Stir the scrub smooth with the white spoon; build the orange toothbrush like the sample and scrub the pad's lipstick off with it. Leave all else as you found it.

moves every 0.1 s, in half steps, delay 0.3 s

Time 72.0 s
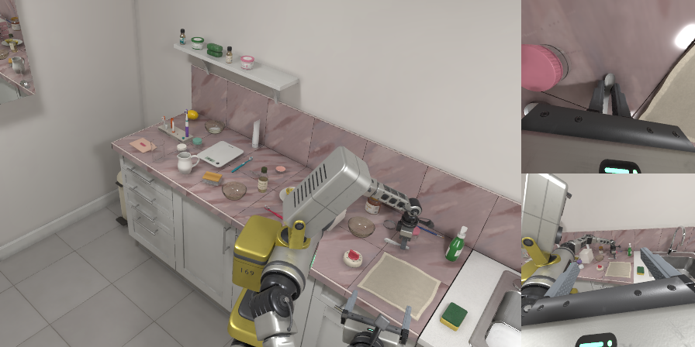C535 R588703414542507590590488459110e546768370 L685833598507600497457501410014e614752600

hold
hold
L500500500500500500520
hold
hold
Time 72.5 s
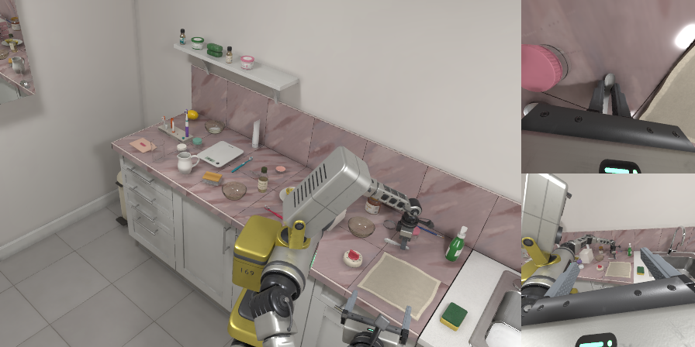C535 R588703414542507590590488459110e546768370 L685834598507600497457501410014e614752600

hold
L500488500
L500464500
L501446490
L504438472498502498497
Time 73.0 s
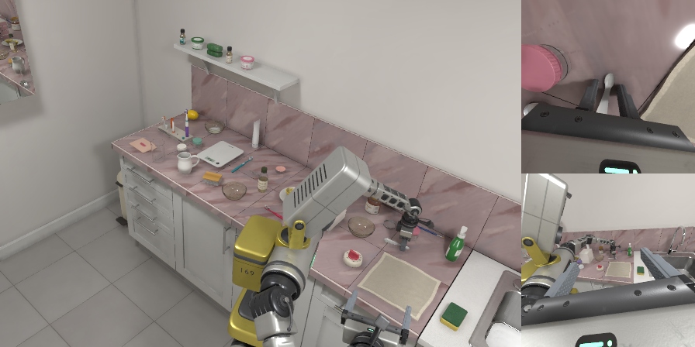C535 R588703414542507590590488459110e546768370 L685834598507600497456501410034e614752600

L509442449496502494500
L514450425496502492500
L515458411493502490500e502484500
L515460405493504490500
L515458407493504490500
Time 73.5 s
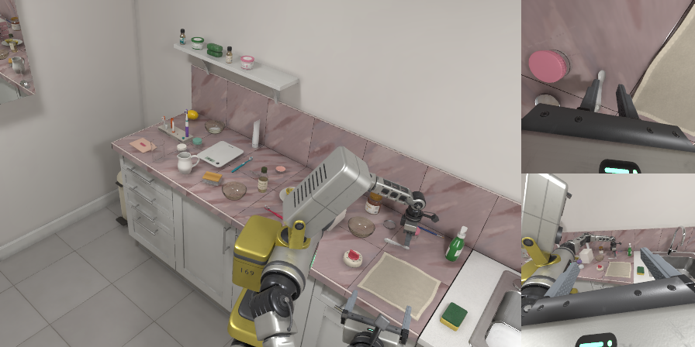C535 R588703414542507590590488459110e546768370 L686819590510599495456500410031e611748602

L517458407493504490500
L517460407493502490500
L517460407493502490500
L515458407493504490500
L515458407493504488500
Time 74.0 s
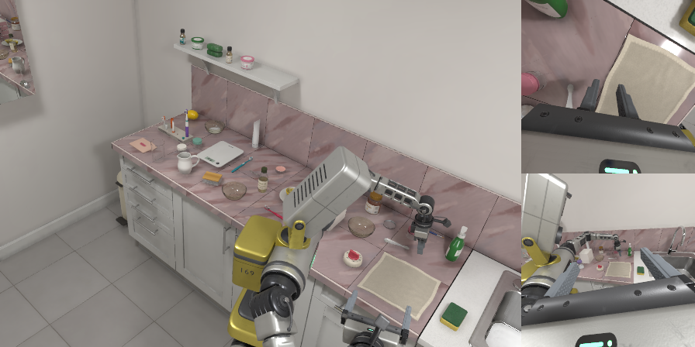C535 R588703414542507590590488459110e546768370 L691808565519598489453499412031e615745599

L517458409495502488500e526486470
L515460407495502490500e530482466
L517458407493504490500
L517458409493504490500
L513462417493502490500
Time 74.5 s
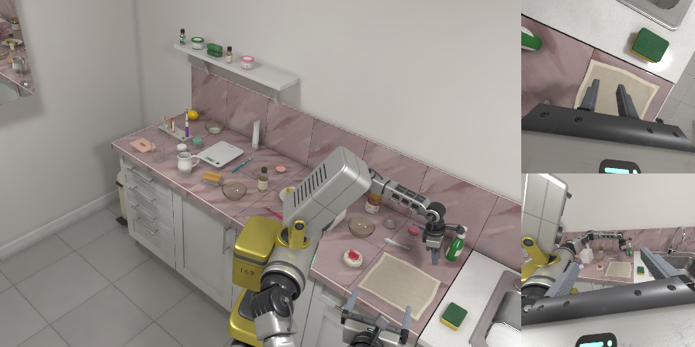C535 R588703414542507590590488459110e546768370 L695797540528594484451500413031e623742592

L510468431496502492500
L507478453498502494500
L505490480
hold
hold
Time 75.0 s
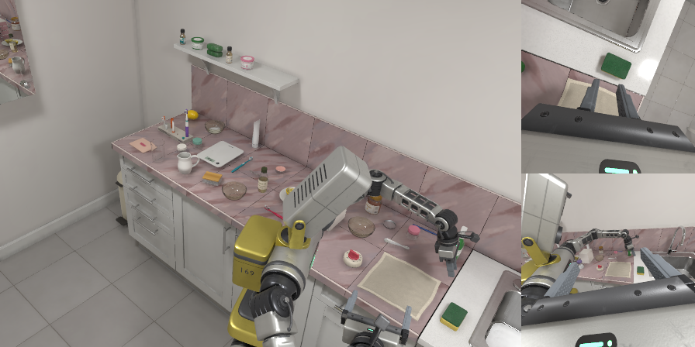C535 R588703414542507590590488459110e546768370 L698787518535591478448500414031e630739582

hold
hold
B498500499
B494500498
L498500500 B487500497
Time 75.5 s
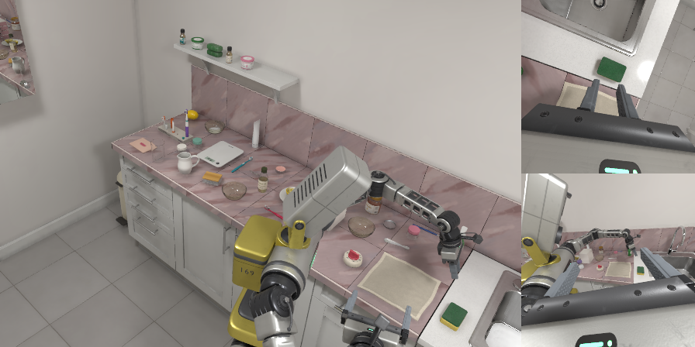C535 R588703414542507590590488459110e546768370 L698786517536591478448500414031e630739582

B479500496
B471500494
B464500492
B458500491
B453501489
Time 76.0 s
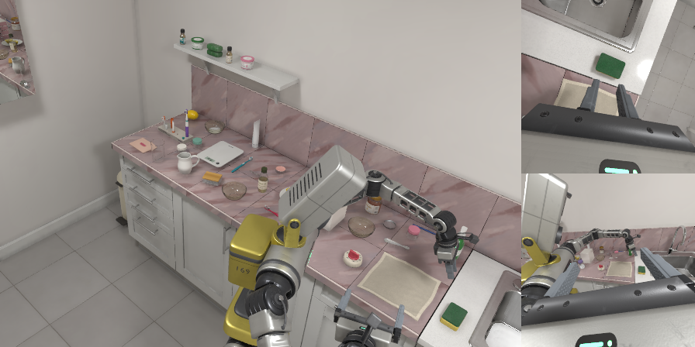C535 R581703415543507590590488458110e537768373 L692786517536591478447500415031e623739583

B448501488
B443501487
B438500487
B434501486
B432501485
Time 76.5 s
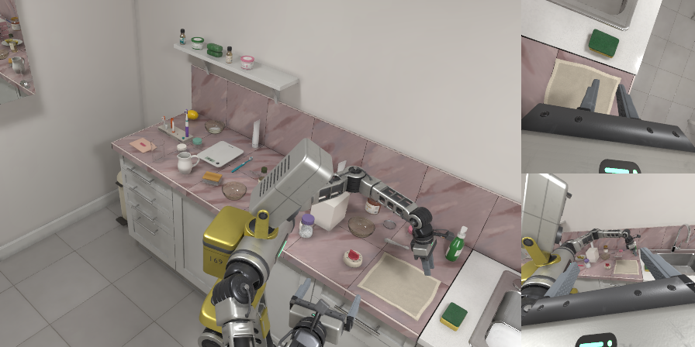C535 R555703422547507588588488454110e507768382 L670786520535591476444500417031e602739589

B430501484
B429501484
B428501484
B428501484
B428501484
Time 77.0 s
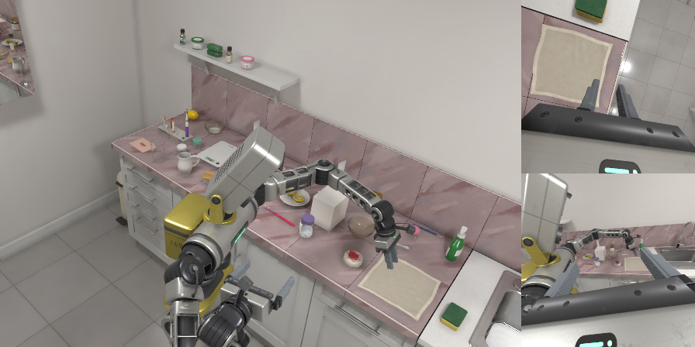C535 R516703434552507585585488449110e465768397 L637786525533591475439500420031e572739598

B430501484
B433501485
B436501485
B439501486
B444501487
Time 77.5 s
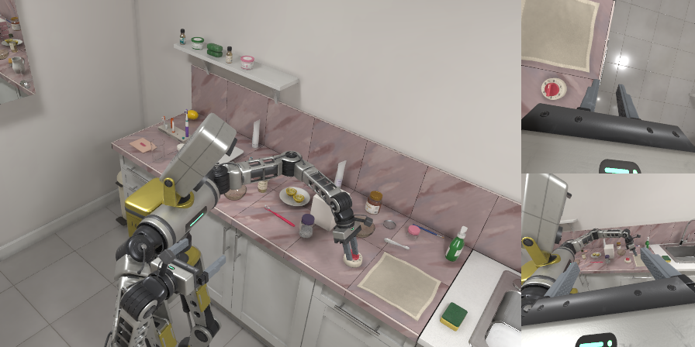C535 R476703450557507582582488444110e424768415 L602786533532591473435500424031e542739610

B449501489
B454500490
B460500491
B467500492
B473500494
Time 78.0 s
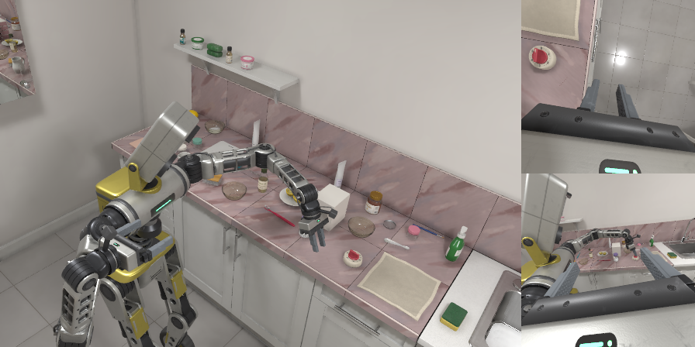C535 R445703464561507579579488440110e392768431 L575786541530591471431500427031e520739620

B480500496
B488500498
B495500499
B496500498
B491500495
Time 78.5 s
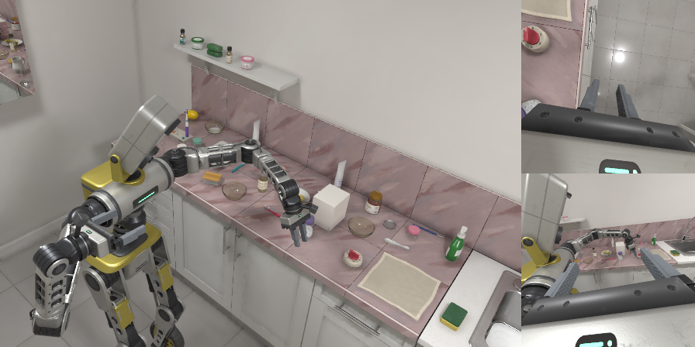C535 R430703471563507578578488439110e378768438 L561786545530591470429500429031e510739624

B484500490
B477501486
B470501483
B463501479
L498498500 B458501476
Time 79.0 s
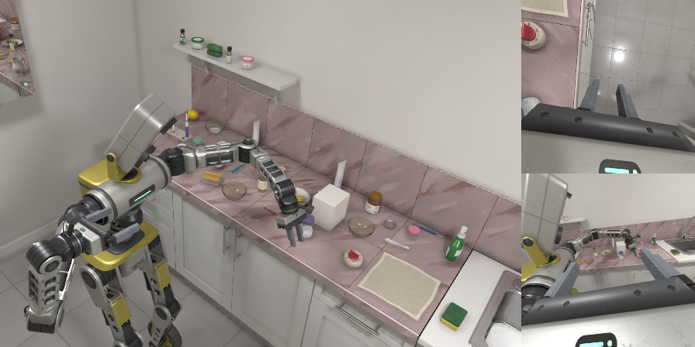C535 R424703473564507576577488437110e370768443 L557786544529591470428500431031e506739625

B452501472
R498500500 B447501469
B443501467
L498498500 B439502465
B436503462
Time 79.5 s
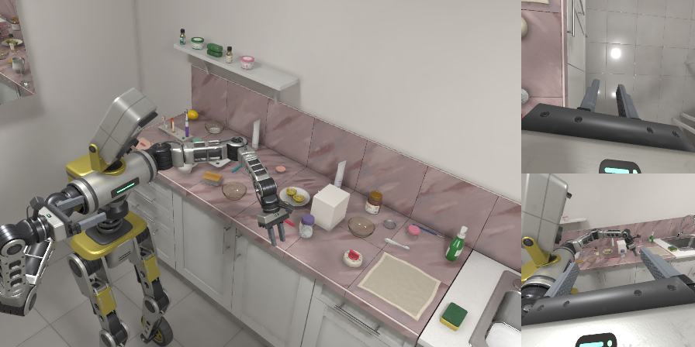C535 R398703484571507570571488430110e339768460 L536786543526591467422500437031e492739628

L500500500 B433503460
B430502459
B428502458
B428503458
B428503458
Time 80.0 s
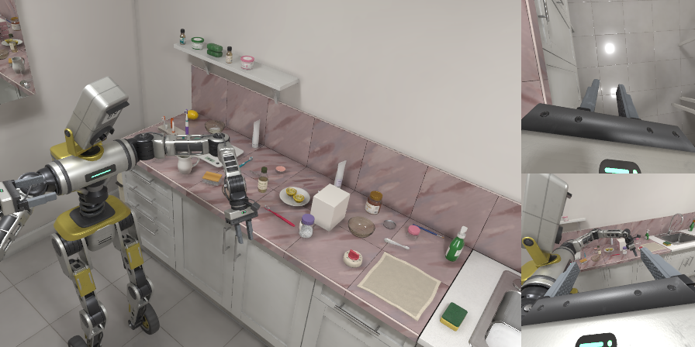C535 R359703506580507560560488421110e297768491 L505786544521591464414500449031e473739635

B428503458
B428503458
B430503459
B433502461
B437502463
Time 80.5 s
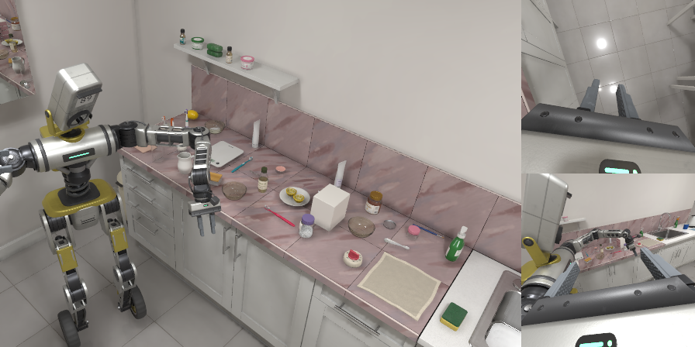C535 R319703537588507546547488412110e255768532 L469786551515591461407500463031e452739646

B440502465
B444502467
B449502470
B454501473
B459501476
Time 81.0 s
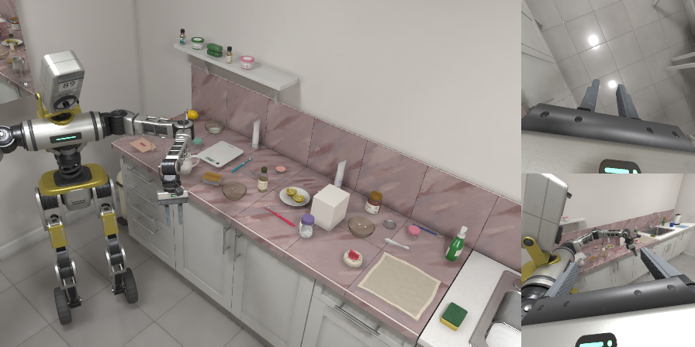C535 R288703569594507533534488407110e225768572 L439786563510591459403500477031e436739658

B465501479
L502500500 B472500483
R504500498 L504502500 B479500488
L502502500 B486500492
B492500495
